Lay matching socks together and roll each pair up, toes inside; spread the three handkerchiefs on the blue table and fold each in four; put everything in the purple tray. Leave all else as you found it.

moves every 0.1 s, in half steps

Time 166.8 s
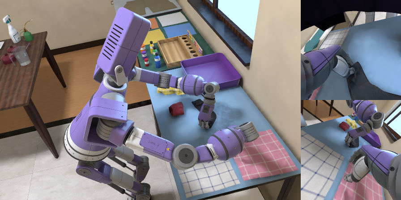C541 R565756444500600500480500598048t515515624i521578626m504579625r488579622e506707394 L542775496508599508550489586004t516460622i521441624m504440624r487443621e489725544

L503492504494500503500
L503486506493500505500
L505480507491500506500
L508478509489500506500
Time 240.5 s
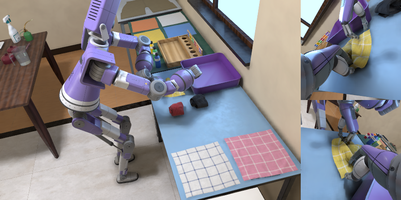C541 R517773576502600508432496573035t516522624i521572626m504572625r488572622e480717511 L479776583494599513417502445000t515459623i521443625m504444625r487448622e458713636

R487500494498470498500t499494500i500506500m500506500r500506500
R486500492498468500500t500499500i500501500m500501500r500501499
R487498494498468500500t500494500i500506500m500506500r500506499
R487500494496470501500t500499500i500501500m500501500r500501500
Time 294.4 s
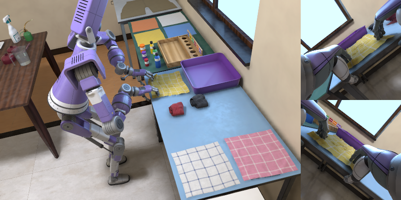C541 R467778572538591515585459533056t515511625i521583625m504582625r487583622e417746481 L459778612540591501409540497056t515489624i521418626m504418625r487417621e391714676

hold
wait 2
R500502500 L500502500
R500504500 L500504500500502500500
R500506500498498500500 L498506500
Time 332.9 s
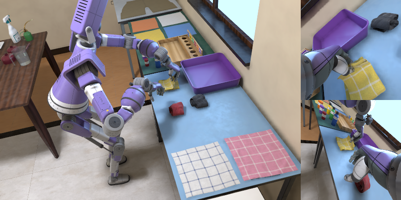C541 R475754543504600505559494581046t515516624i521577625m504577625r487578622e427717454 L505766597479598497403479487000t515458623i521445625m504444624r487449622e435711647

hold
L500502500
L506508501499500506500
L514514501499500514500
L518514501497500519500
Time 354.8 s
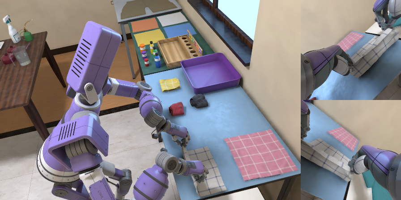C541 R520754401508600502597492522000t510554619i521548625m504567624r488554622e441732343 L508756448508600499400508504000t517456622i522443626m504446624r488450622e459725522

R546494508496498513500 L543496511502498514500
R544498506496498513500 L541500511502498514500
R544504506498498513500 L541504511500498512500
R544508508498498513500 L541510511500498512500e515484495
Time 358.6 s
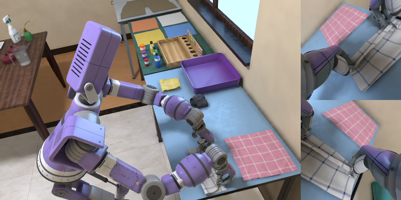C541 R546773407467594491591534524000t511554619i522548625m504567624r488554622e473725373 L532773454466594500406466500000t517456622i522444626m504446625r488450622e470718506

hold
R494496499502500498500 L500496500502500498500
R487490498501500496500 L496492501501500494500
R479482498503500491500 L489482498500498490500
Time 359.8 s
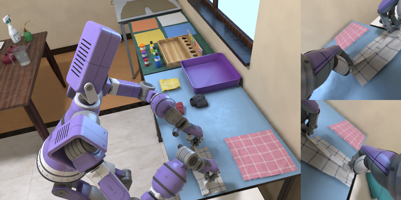C541 R529760405494600498597506525000t511554619i521547624m504567624r488554622e455731354 L521760451494600500400494497000t517456623i522444626m505446624r488450622e465721516

R456482492505500483500 L454484492501500482500
R452492490505500483500 L450490491501500482500
R449500489505500485500 L447500489501500484500
R455508490504500487500 L456506492502500487500
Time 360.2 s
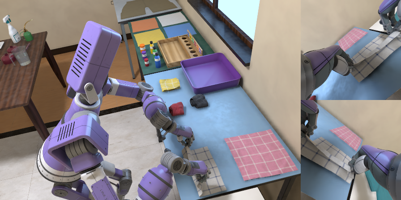C541 R520759403506600502597494525000t511554619i521547624m504567624r488554622e443732346 L511759449507600501400507497000t517456623i522444626m505446624r488450622e461724520

R470510493 L468512493501500494500
R486516499 L485516497
R496518499498500502500 L496518499501500504500
L500512500
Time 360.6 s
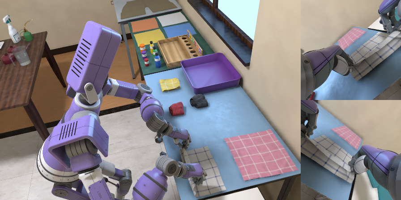C541 R517762402507600502597492525000t511554619i521547624m504567624r488554622e438733343 L509762448507600501400507497000t517456623i522444626m505446624r488450622e459726520

R500504500
hold
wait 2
R504502501501500504500 L506502501498500502500
R511502502499500506500 L513502502499500504500
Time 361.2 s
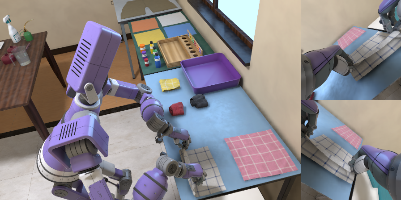C541 R517762403506600502597493525000t511554619i521547624m504567624r488554622e439733344 L509762448506600501400506497000t517456623i522444626m505446624r488450622e459726519

R521504502498500511500 L521504502499502508500
R527508503496502513500 L527508501498502513500e515486495
R531510503497502515500 L533510502499502516500
R533512504497502517500 L535510504499502516500
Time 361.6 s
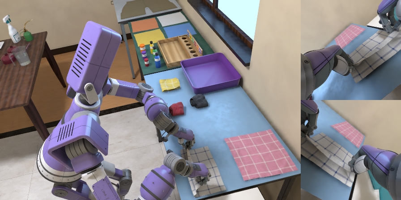C541 R522764403497600500597503524000t511554619i521547624m504567624r488554622e446733348 L514764449498600500400498498000t517456623i522444626m505446624r488450622e462724518

R533512504497502517500 L535510504499502516500
R533514502495502517500 L533514504499500518500
R531516503495502517500 L533516502499500518500
R531516503495500519500 L533518502499500518500
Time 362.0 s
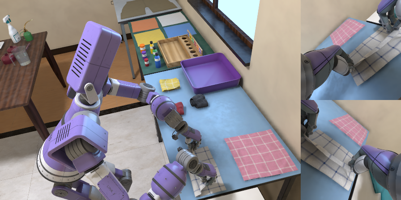C541 R528766404485599497596515522000t511554619i521547624m504567624r488554622e455733354 L520766450485599499401485499000t517456623i522444626m505446624r488450622e465722515

R529520503495500519500 L531518501500500520500
R529520501495500519500 L531518503500500520500
R529520503495500519500 L529520503500500520500
R527518503495500519500 L527520503499500518500
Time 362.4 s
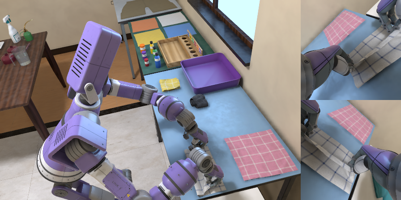C541 R533770404471595493593530522000t511554619i521547624m504567624r488554622e463730362 L526770450470596499404470499000t517456623i522444626m505446624r488450622e468720509

R521514502497500515500 L521516502500500514500
R511508502498500511500 L514508501502500510500
R504504501
hold
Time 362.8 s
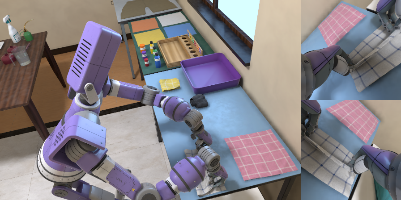C541 R536772405463592492590538521000t511554619i521547624m504567624r488554622e468728367 L529772450463593499407463499000t516456622i522444626m505446624r488450622e471718504

L500502500
hold
hold
R510502500 L504504501
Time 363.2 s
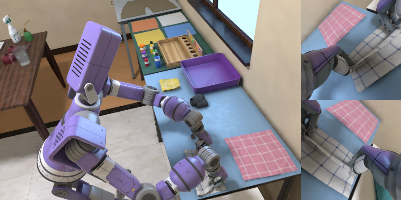C541 R536773405463593492590538521000t511554619i521547624m504567624r488554622e468728366 L529772450463593499407463499000t516456622i522444626m505446625r488450622e471718504

R519504503 L509506503
R525506506 L511506502
R523506504500500498500i499494498m500499500 L510506500
R516502501501500492500t505496502i499498499m500497500r500501500 L508504501499500494500t500495498i499507497m500501499r500498500
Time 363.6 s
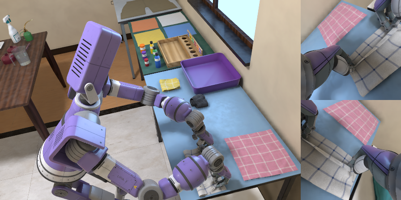C541 R540774405463593492590538521000t511554619i521547624m504567624r488554622e471727370 L531774451463593499407463499000t516456622i522444626m505446625r488450622e471718503

R509500503502500487500t505487504i500506501m500495501r500504500 L506500501500500488500t499503501i499501499m500498500r500494500
R504500501503500483500t505482505i500512502m500493501r500506500 L504500501501500484500t499509502i499497500m499495501r500490500
R504500501505500483500t506484505i501512502m500493501r500503500 L504500499501500484500t499509502r500493500
R502500500505500483500t504486503i501515501m500499500r500505500 L504500499499500484500t499511501i500494500m500494500r500493500e493504519
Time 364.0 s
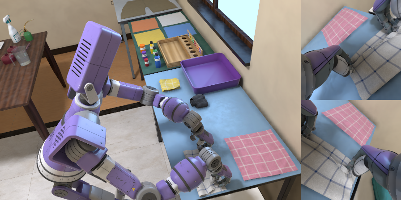C541 R542774406473596494594528522002t513539623i521553626m504560626r488559622e468729367 L532774451472596500404472499005t515462624i521442625m504442625r488442622e470720505

R502500500503502483500t502496501i500506499m500498500r499500500 L504500501499500482500t500504500i500498500m500498500r500498500
R502500502503500483500t500494500i500508499m500505500r500505500 L504498501501500482500t500506500i500495500m500495500r500494500
R504500501503500485500t500499500i499502500m500501500r500501500 L502500502501500484500t500502500i500498500m500498500r500497500
R506500501503500485500t500494500i500507500m500507500r500507500 L504500499499500484500t500506500i500494500m500494500r500494500
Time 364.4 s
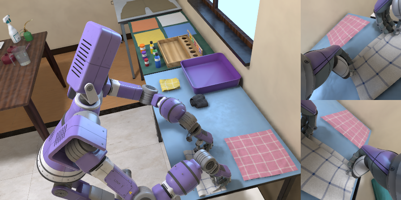C541 R543774406484599496596516522015t515532624i521562625m504562626r487562622e464731364 L534774451484599500401484499017t515469624i521437625m504437625r488436622e468721509

R504500501503500483500t500498500i500502500m500502500r500502500 L502502500499500484500t500502500i500498500m500498500r500498500
R502500502503500483500t500493500i500507500m500507500r500507500 L504500499499500484500t500506500i500494500m500494500r500494500
R502500500503500483500t500498500i500501500m500501500r500501500 L504500499501500484500t500502500i500498500m500498500r500498500
R504500499505500483500t500493500i500506500m500506500r500506500 L504500501501500484500t500506500i500494500m500494500r500494500
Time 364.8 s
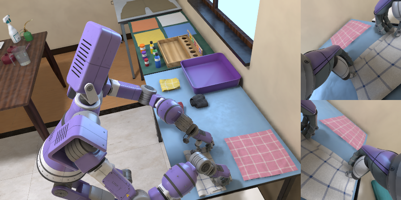C541 R545774406496600499597504522025t515527625i521567625m504567626r487568622e460734362 L535774451496600500400496499026t515474624i521432625m504432625r488431622e466723511

R504498499503500485500t500499500i500501500m500501500r500501500 L502498500499500484500t500502500i500498500m500498500r500499500
R502484502502500489500t500494500i500506500m500506500r500506500 L502484502500500488500t500506500i500495500m500495500r500495500
R502468502503500491500t500499500i500501500m500501500r500502500e500490488 L504468501501500492500t500502500i500498500m500498500r500498500
R504460499t500494500i500506500m500506500r500506500 L504458501t500505500i500495500m500495500r500495500
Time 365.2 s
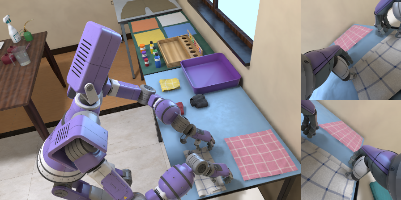C541 R546772407504600501597496522032t515523625i521571625m504571626r487571622e457734360 L536772451504600500400504499034t515478624i521429625m504429625r488428622e465723513

R504460499501500496500t500498500i500501500m500501500r500501500 L502458498499500496500t500502500i500498500m500498500r500498500
R498464502t500496500i500504500m500504500r500504500 L500464498t500503500i500497500m500497500r500497500
R494466501t500498500i500501500m500501500r500501500 L496468499t500502500i500498500m500498500
R493468497t500497500i500503500m500503500r500503500 L494470499e507484507
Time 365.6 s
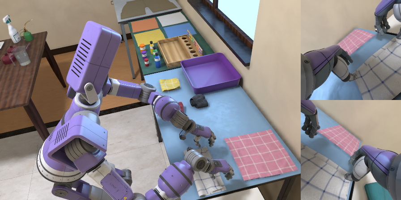C541 R546763407507600502597493522040t515519625i521575625m504575626r487575622e458732358 L536763451507600500400507499041t514481624i521425625m504425625r488424622e466721514

R493472497r500501500 L494472499e507484507
R496482499t500499500i500501500 L496482499
hold
L500500500
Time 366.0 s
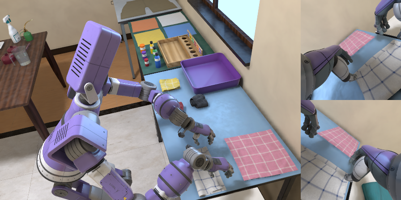C541 R545759406507600502597493522044t515518625i521576625m504576626r487576622e459731357 L535759451507600500400507499043t514482624i521424625m504424625r488424622e467719515

hold
Rm500499500
R498500502 L498500500500504500500
R496500503500502500500t500501500r500499500 L494500503500510500500
R493500505500504502500t501506499i500497499m500498499 L491500506502518502500
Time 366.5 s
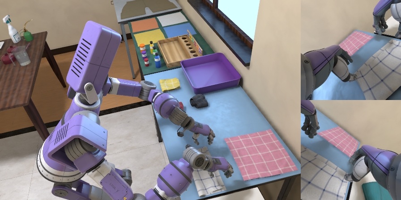C541 R544759406507600502598493521043t515518624i521576625m504576626r487576622e458731357 L534759451506600500400506503043t514482624i521424625m504424625r488424622e466719516

R489500506500506502500t500503500i500498500m500497500r500497500 L489500506503524504500t501499500i500501500r500501500
R487502506498506502500t500504500i500498500m500498500 L487500506503528504500t501500500m500501500
R487504506498506502500t500508499i500495500m500497500r500497500 L487502506503530504500m501500500
R487502508500506502500t500499500i499500500m500499500 L487502508503530506500t500495500i500503500m500501500
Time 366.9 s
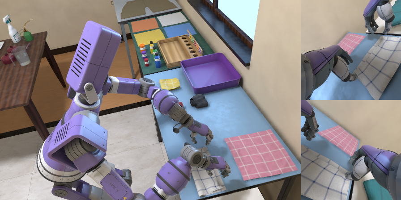C541 R542759408505600501598495517032t515525624i521572625m504572625r487573622e458732358 L531759452504600501403504523042t515481624i521425625m504424625r488425622e465717521

R487504506500508502500t500505499i500497499m500497499r500497500 L487502506503530506500t499500500i500501500m500499500r500501500
R489504506500508502500t500498501i500499500m500498500 L489504506503530504500t500496500i500503500m500502500
R489506506498506502500t500503500i500497500m500499500r500497500 L491506504503530504500t500501500i500500499m500502500
R489504506498506502500t500499501i500500501m500499501 L491504506503530506500i500499500
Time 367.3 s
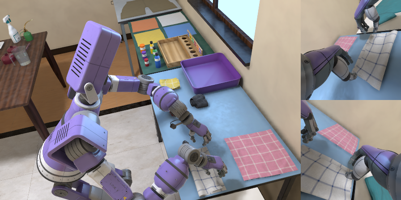C541 R539760409504600500599496512030t515525624i521570625m504571625r487570622e457734359 L529760453501600503410500544037t515479624i521427625m504426625r488425622e464715525

R491506506500506502500i500499500r500497500 L491504504503530506500t500501500i500499500r500501500e503482516
R491506504500506502500t500506499i500497500m500497500r500498500 L493506505503530504500
R491508506500506502500t500502500i500498500r500497500 L493506505503530504500r500501500
R491508506500506502500t500504499 L492506503503530504500t500496500i500502500m500501500
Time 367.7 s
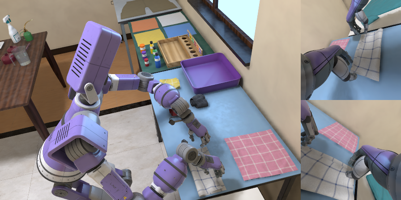C541 R537762410503600501600497508025t515528624i521568625m504568625r487567622e457735361 L527761454499600505422496562038t515480624i521426625m504426625r488426622e464712528

R493508505499506504500t501509498i500495499m500496499r500498500 L492508501503530506500t500499500r500501500
R492508503499508504500t500501500i500496500m500497500 L494510501503530506500t500497500
R493508505500508502500t500505499i500496499m500498499r500497500 L496508501501530506500t500501500m500501500r500501500
R492512503500506502500t499497501i500500501m500499500r500498500 L496508503503530504500
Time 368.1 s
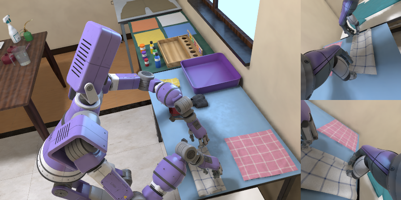C541 R535763411500600500600500502017t515532623i521564625m504565625r487564622e456736362 L526763455497600507437492577035t515478624i521428625m504428625r488427622e465711528

R494512503500506502500t500499500i500499500r500497500 L496508503503532504500t500501500m500499500r500501500
R494512503498506502500t501508498i500495499m500497500 L498510500503532504500t500496500i500502500m500501500
R494510503498506502500t500502501i500496500m500496501r500498500 L498510498503530506500t500499500i500501500r500501500
R494512503500506502500t500503500i500497500m500499500r500498500 L498512498503530504500t500496500i500502500
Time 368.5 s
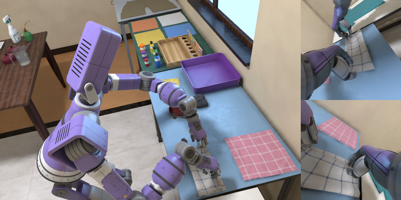C541 R534766412499600500600501498011t516536623i521561625m504562625r487562622e456737364 L525765455496599510456489589032t515476624i521429625m504428625r488428622e467710526

R496514503500508502500t500509498i500494499m500497499 L500512500503530504500t500501500i500499500
R496518503500508502500t500498500i500501500m500499500 L500518500504530501500i500499500
R496524503500508502500t500503499i500498499m500497499r500499500 L502522498504530501500t500502500i500499500
R496530503500506502500t499494502i500502501m500499501 L502530498504530501500
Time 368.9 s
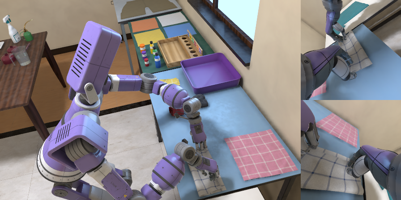C541 R533770412497600500600503493007t516537623i521559624m504560625r487560622e455739365 L525769455497599513476486596033t515477624i521429625m504429625r488428622e469711522

R498530502500506502500t500499500m500501500 L502530498504528501500
R498522500500506502500t500504499i500498500m501500500 L500524498502522500500
R500514500t500498501i500500501 L500516498502514500500
R500506500i500501500m500499500
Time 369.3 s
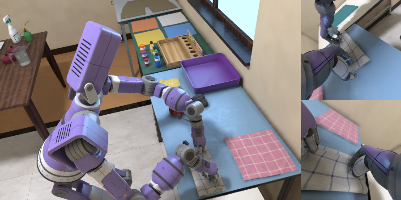C541 R533774412496600501599504489007t515537623i521559625m505560625r487560622e454740367 L526773455499599515490484598034t515477624i521429625m504429625r488428622e470712517

hold
R500500500 L500500500500500500500
hold
R500502500 L500502500
R500508500 L500508500
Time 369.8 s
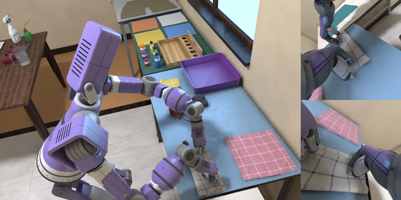C541 R533774412496600501599504490010t515534624i521560625m504560625r487560622e453740367 L526774455499599516490484598034t515477624i521429625m504429625r488428622e470712517

R500512500 L500516502
L500516502
L498510502
R499502508500496500500 L492508512500496502500
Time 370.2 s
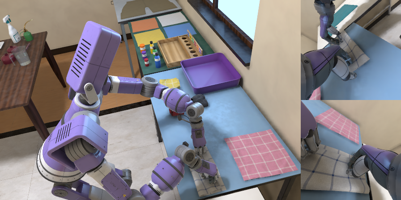C541 R533776412496600501599504490011t515534624i521560625m504560625r487560622e453741367 L526775454499599515490485598033t515477624i521430625m504429625r488428622e470713516

R499506518498490500500 L485506519502490502500
R499506527498486500500 L478506526502486502500
R497506529500486500500 L476504527502486500500i500499501m500500501
R497504531500486500500 L476504527502484500500
